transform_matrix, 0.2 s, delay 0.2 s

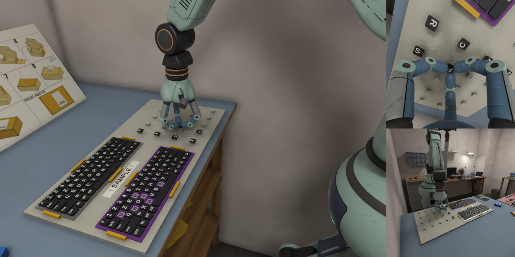R 462 -111 29, 1 1 -100, 100 4 1, 13, tips 0 -15 133, 13 7 133, -12 7 133. Base. Camera 180 513 435, 31 -80 -52, -94 -35 -2
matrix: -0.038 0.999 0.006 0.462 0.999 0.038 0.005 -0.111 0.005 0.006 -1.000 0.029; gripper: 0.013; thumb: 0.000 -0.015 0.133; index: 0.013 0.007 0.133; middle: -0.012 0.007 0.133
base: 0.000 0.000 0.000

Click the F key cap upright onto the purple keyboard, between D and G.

matrix: -0.500 0.866 0.004 0.455 0.866 0.499 0.007 -0.027 0.004 0.006 -1.000 0.031; gripper: 0.000; thumb: 0.000 -0.010 0.130; index: 0.007 0.004 0.128; middle: -0.006 0.003 0.128
